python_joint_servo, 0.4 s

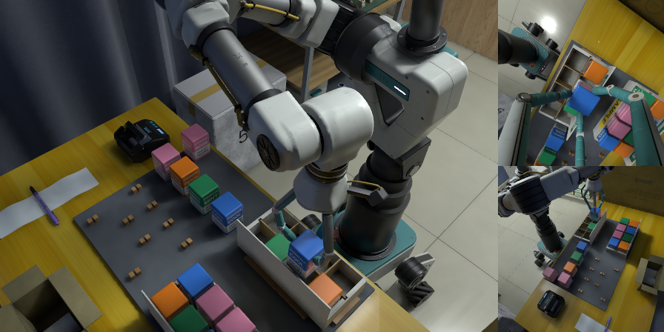R joints 132 5 -100 98 -62 80 -102, 407 147 165, 0 0 -100, 99 16 0, 47, tips 0 -25 198, 29 15 199, -28 14 199. Torso joints 186. Base. Camera 708 423 822, -35 -56 -75, -84 54 -1
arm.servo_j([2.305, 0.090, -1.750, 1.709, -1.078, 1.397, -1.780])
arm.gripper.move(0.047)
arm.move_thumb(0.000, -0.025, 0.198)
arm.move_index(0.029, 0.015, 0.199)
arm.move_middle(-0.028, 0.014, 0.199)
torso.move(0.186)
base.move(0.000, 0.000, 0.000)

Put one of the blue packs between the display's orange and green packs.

arm.servo_j([2.242, 0.084, -1.792, 1.722, -1.139, 1.344, -1.777])
arm.gripper.move(0.032)
arm.move_thumb(0.000, -0.022, 0.198)
arm.move_index(0.020, 0.011, 0.197)
arm.move_middle(-0.021, 0.010, 0.197)
